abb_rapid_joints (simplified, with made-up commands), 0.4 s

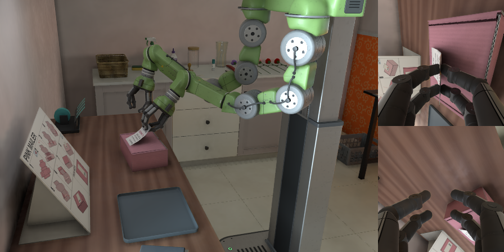R joints 23 5 40 81 66 -140 -109, 558 -345 955, 33 7 -94, -79 56 -24, 30, tips 18 -23 146, 18 23 146, -18 23 147, -18 -23 147. L joints -52 2 56 47 -7 -98 87, 542 -151 932, 67 10 -73, -73 -9 -68, 0, tips 19 4 146, 18 -7 146, -18 -6 145, -18 5 146. Torso joints 718. Base. Camera 731 1233 1475, -24 -90 -36, -97 25 2
T_ROB_R: MoveAbsJ [22.5,4.7,40.0,81.5,65.9,-140.4,-109.2], v10, fine, tool0;
T_ROB_R: g_MoveTo 30.0;
T_ROB_R: Set_thumb [18.3,-23.0,146.4];
T_ROB_R: Set_index [18.4,23.0,146.4];
T_ROB_R: Set_middle [-18.4,23.0,147.0];
T_ROB_R: Set_ring [-18.4,-23.0,146.8];
T_ROB_L: MoveAbsJ [-51.9,2.1,55.5,46.8,-6.6,-97.9,86.9], v10, fine, tool0;
T_ROB_L: g_MoveTo 0.0;
T_ROB_L: Set_thumb [18.7,4.2,145.6];
T_ROB_L: Set_index [18.4,-6.6,145.6];
T_ROB_L: Set_middle [-18.4,-6.3,145.4];
T_ROB_L: Set_ring [-18.4,4.6,145.5];
Set_torso [717.9];
Set_base [0.0,0.0,0.0];

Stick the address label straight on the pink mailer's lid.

T_ROB_R: Set_thumb [18.3,-23.1,146.4];
T_ROB_R: Set_index [18.4,23.1,146.4];
T_ROB_R: Set_middle [-18.4,23.1,147.0];
T_ROB_R: Set_ring [-18.4,-23.3,146.8];
T_ROB_L: MoveAbsJ [-50.0,4.0,55.0,43.2,1.7,-99.9,86.6], v80, fine, tool0;
T_ROB_L: Set_thumb [18.7,-3.3,142.1];
T_ROB_L: Set_index [18.4,3.4,141.1];
T_ROB_L: Set_middle [-18.4,3.7,140.9];
T_ROB_L: Set_ring [-18.4,-6.4,140.5];
Set_base [-0.1,0.1,0.0];
